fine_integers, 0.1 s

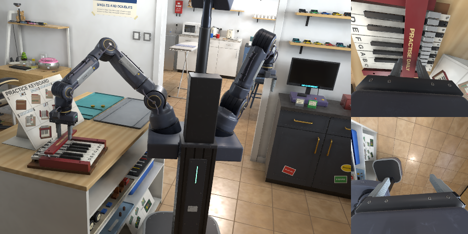R 285 -426 1108, 0 0 -100, 0 -100 0, 110. L -136 608 943, 8 4 -100, 14 99 5, 37. Base. Camera -1402 216 1544, 93 -8 -35, -5 -100 8
28521,-42571,110834,-31409,1,16,11000,-13565,60820,94251,2118,30584,667,3739,0,0,0

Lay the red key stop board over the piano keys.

28491,-42552,110851,-31411,1,18,11000,-13527,60813,93682,1990,30523,661,2792,-20,3,-1
